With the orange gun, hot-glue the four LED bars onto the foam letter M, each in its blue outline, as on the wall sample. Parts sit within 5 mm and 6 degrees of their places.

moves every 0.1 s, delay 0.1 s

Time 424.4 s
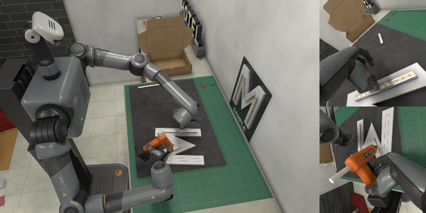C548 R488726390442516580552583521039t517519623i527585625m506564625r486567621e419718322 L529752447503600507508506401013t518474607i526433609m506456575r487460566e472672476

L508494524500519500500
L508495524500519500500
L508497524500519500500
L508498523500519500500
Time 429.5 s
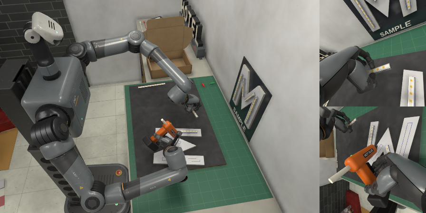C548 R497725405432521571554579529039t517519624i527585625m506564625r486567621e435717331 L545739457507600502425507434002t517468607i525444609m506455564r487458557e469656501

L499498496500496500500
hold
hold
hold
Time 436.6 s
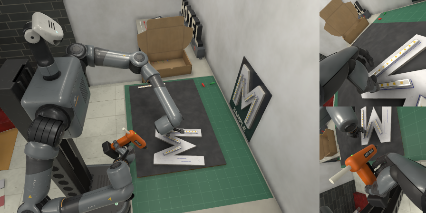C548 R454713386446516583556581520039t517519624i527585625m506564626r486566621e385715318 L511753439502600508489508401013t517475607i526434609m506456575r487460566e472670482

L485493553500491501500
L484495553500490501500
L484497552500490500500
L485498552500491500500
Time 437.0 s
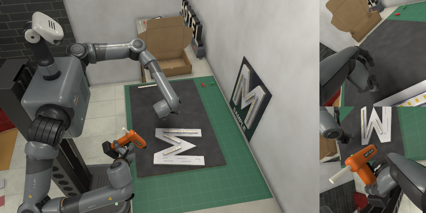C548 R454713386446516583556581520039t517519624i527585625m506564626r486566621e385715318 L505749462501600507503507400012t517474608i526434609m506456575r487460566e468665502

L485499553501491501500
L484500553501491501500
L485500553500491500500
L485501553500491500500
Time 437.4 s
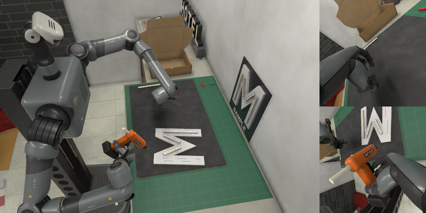C548 R454713386446516583556581520039t517519624i527585625m506564626r486566621e385715318 L498749486500600508517507402012t517474608i526434609m506456575r487460566e459661519

L485503552500490500500
L485503552500490500500
L485505553500490500500
L485506552501491500500
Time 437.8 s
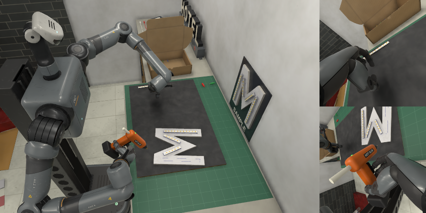C548 R454713386446516583556581520039t517519624i527585625m506564626r486566621e385715318 L493750506500600507529507405012t517474608i526434609m506456575r487460566e446657532

L485508552501490500500
L486510549500490500500
L488513540500492500500
L492514528500494499500
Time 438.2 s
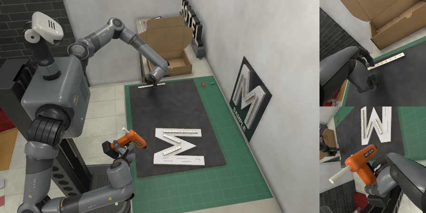C548 R454713386446516583556581520039t517519624i527585625m506564626r486566621e385715318 L486753531499600507544507411012t517474608i526434609m506456575r487460566e436656539

L496509514
L498503504500499500500
hold
hold
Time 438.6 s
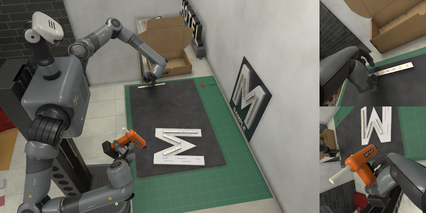C548 R454713386446516583556581520039t517519624i527585625m506564626r486566621e385715318 L484757539499600507549506413012t517474608i526434609m506456575r487460566e434657540

L501507500
L501514501t500499500i500503500
L500517501t500497500i500505500
L500514500t500497500i500505500
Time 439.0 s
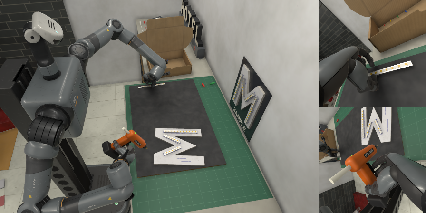C548 R454713386446516583556581520039t517519624i527585625m506564626r486566621e385715318 L484760539499600507549506413011t517473608i526435609m506456575r487460567e435659539

L500508499t500497500i500505500
L500502500t500497500i500505500
L499502501i500506500
Lt500497500i500506499
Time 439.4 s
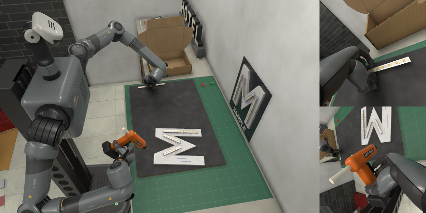C548 R454713386446516583556581520039t517519624i527585625m506564626r486566621e385715318 L484764539499600507549506413005t517470607i525441609m506456575r487460567e436661539

Lt500501500i500501499
Lt501498499i500502498m500500499r500500499
R501498501500501499500 L499500500t501495498i500505496m500500497r500500497
R507494502500503499500 L500492495t501494498
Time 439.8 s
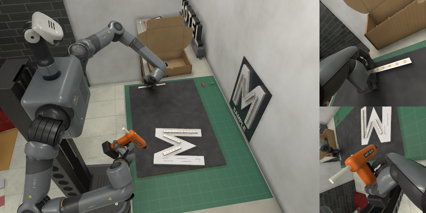C548 R454713386446516583556581520039t517519624i527585625m506564626r486566621e385715318 L484764539499600507549506413003t517470607i525444609m506456574r487459566e436661539

R515492504500505499500 L502483489500498500500t501493498i500507497m500500497r500500497
R526499506499508498500 L505480481500492500500m500500497r500500497
R534509508498511498500 L507481475501485500500m500500497r500500497
R533520507499512498500 L508484471501482501500m500500497r500500497e517501490
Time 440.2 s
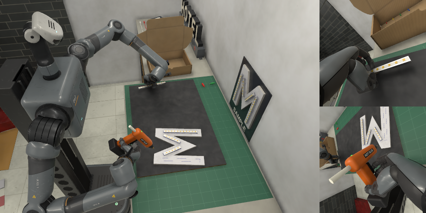C548 R463712388455518587559580514039t517519624i527585625m506564625r486566621e389716318 L485758533498600507556506418002t517469607i525445609m506456570r487459562e436659538

R527528507499511498500 L508487470500481501500
R516528504499507499500 L507489470500480500500m500500497r500499497
R506522502499503499500 L506489470500481500500
R501513501e495503506 L507490470500481500500m500500497r500499498
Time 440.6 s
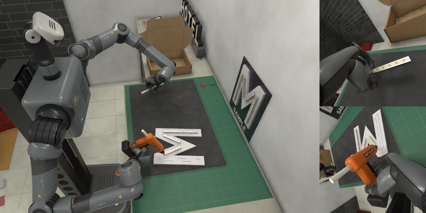C548 R473723391466520592561579505039t517519624i527585625m506564625r486566621e391719321 L488752520496600506578507438002t517469607i525445609m506456566r487459558e443661534

L507491470500481500500
L507492470500482500500
L507493470500481500500m500499499r500499499
L507493470500481500500
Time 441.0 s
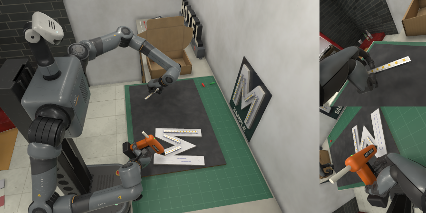C548 R473726391467521592561579504039t517519624i527585625m506564625r486566621e390720323 L492748506495600505592507462002t517469607i525445609m506456564r487458557e449664529

L507493471500481500500
L507493471500481500500
L506494471500482500500
L506494471499482500500
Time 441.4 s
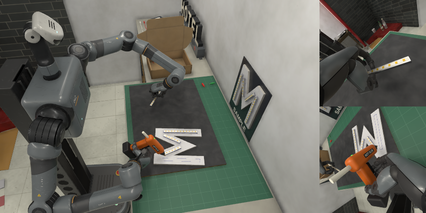C548 R473726391467521592561579504039t517519624i527585625m506564625r486566621e390720323 L494745493493600503599507490002t517469607i525445609m506455563r486457556e453667524

L507495472499481499500
R499499500 L507495472500481499500
L506495473500481500500
L506495473500481500500
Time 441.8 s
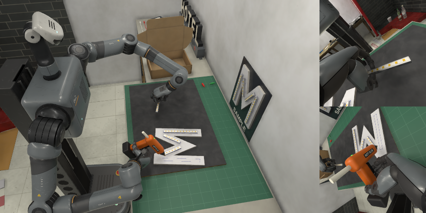C548 R473726391467521592561579504039t517519624i527585625m506564625r486566621e390720323 L497743482493600501599507515002t517469607i525445609m506455563r486457556e456670521

L505495474500481500500
L506495474500481500500
L505496475499482500500
L505497477499482499500
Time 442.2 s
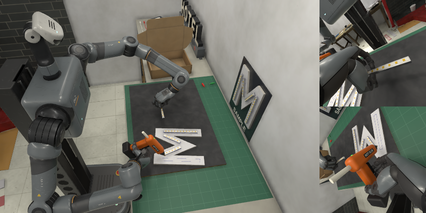C548 R473726391467521592561579504039t517519624i527585625m506564625r486566621e390720323 L500741470492600500590507543002t517469607i525445609m506455563r486457556e457673519

L505497479500481499500
L504496481500481500500
L503497484500482500500
L502499489500485500500
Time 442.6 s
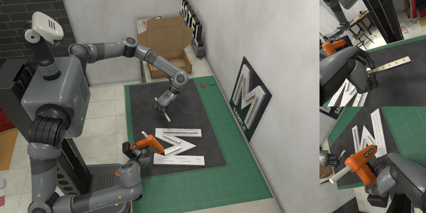C548 R473726391467521592561579504039t517519624i527585625m506564625r486566621e390720323 L502739460493600497573507569002t517469607i525445609m506455563r486457556e456674520

L501499494499488500500
L500499498499494499500
L499499500500498499500
hold
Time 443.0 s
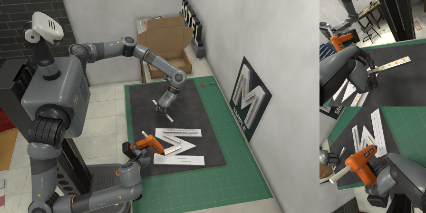C548 R473726391467521592561579504039t517519624i527585625m506564625r486566621e390720323 L503739457494600496562507578002t517469607i525445609m506455563r486457556e454675522

L500500500
R500500499t500510499i500493500m500491497
R501502499502502501500t501519496i500488499m500489495
R502504498503503502500t502528492i499483498m500487494
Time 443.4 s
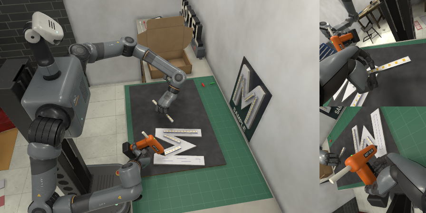C548 R473726391467521592561579504038t517519624i527584625m506564625r486566621e390720323 L503739457494600496562507578002t517469607i525445609m506455563r486457556e454675522

R502509498503502502500t502529492i499484498m500486494
R503512499t502527493i500486499
R510507499i500487499m500484493
R517501499500500500500i500487499
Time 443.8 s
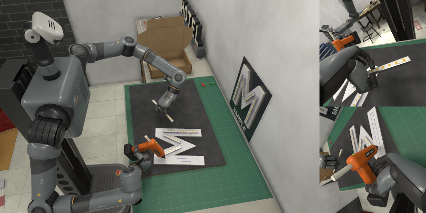C548 R475730390469516594559580505034t517522623i527581624m506565626r486566621e389721324 L503739457494600496562507578002t517469607i525445609m506455563r486457556e454675522

R521499499
R521499500
R521499500
R520499500e520503504
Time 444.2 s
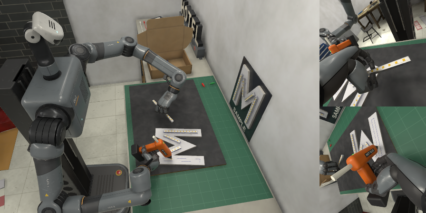C548 R484730390469516594559581506034t517522623i527581625m506565626r486566621e398721324 L503739457494600496562507578002t517469607i525445609m506455563r486457556e454675522

R520499499
R521499499
R521499500
R520499500
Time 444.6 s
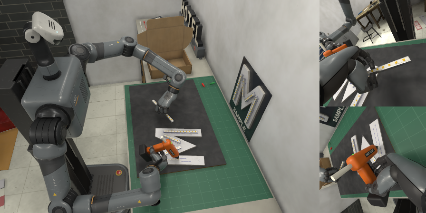C548 R493730389469516594559581506034t517522623i527581625m506565626r486566621e407722325 L503739457494600496562507578002t517469607i525445609m506455563r486457556e454675522

R520499499
R520498499
R521498500
R521499500
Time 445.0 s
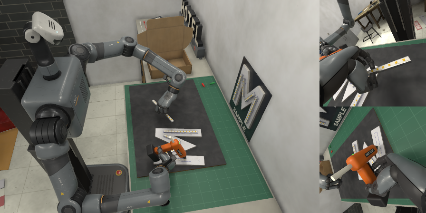C548 R501730389469516594559581506034t517522623i527581625m506565626r486566621e415721326 L503739457494600496562507578002t517469607i525445609m506455563r486457556e454675522

R520499500e518499507
R520499500
R520499500t501525493i500487498m500483492
R519499499
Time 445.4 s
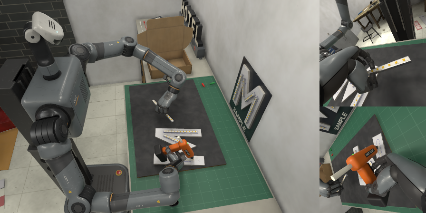C548 R512730389469516594559581506034t517522623i527581625m506565626r486566621e424720328 L503739457494600496562507578002t517469607i525445609m506455563r486457556e454675522

R511499499i500487498
R503498500i500488499
Ri500488499
R499498500i500488499
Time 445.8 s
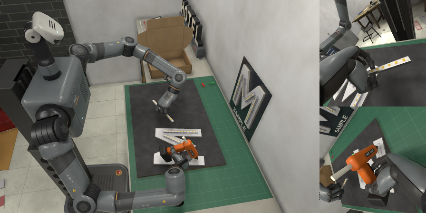C548 R516730389469516594559581505034t517522623i527581625m506565626r486566621e429719329 L503739457494600496562507578002t517469607i525445609m506455563r486457556e454675522

Ri500487498
Rt500521495i500490499m500487495 Lt500494498
R500497500t499516496i501493499m500488495 Lt500495498i499505497
R499494500t499512498i501495500m500489496 L500500498500498500500
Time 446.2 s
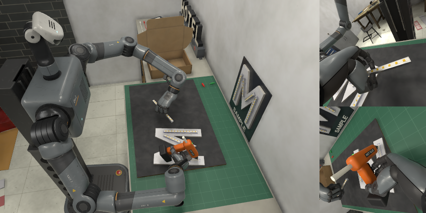C548 R516730389469516594559581505034t517522623i527581625m506565626r486566621e429719329 L503739457494600496562507578002t517469607i525445609m506455563r486457556e454675522

R499491500t500510498i501495500m500490496 L501500493500494500500t501496499
R499489500t500509499i501494500 L504501485500489500500
R500485500t501509499i501494500 L509503475500485500500i500504498
R501483497500501499500t501508499i501494500m500491497 L513504466500483499500r500500501
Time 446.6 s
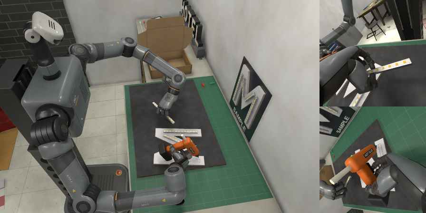C548 R516726389469517594559581505038t516520624i527584625m506564626r486566621e429718328 L504740453494600495552507585003t517469607i525445609m506455563r486457556e454675522

R505482489499503496500i501495499m500492497 L515505461499483499500
R507484482497505492500i501495500 L516505458499483499500m500500501
R509490477495507488500t500508499i501495500e491499493 L517506456500482499500
R510497474494508485500i501494500 L517507454500481499500
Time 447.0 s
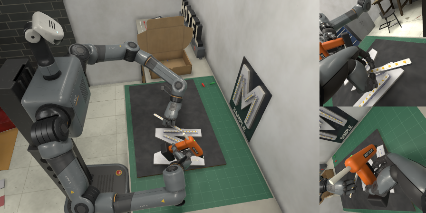C548 R518720385474520594564577501038t517519624i527584625m506564625r486566621e429716325 L510742438496600494532507594002t517469607i525445609m506455564r486457557e458679516

R511500473494509484500i501494500 L518508453500482499500
R510502473494509484500t501508499i501494500m500493498 L518509453500482499500
R510504474494509485500i501494500 L518510454500482499500
R509506475494510485500i501494500 L518512455499482498500
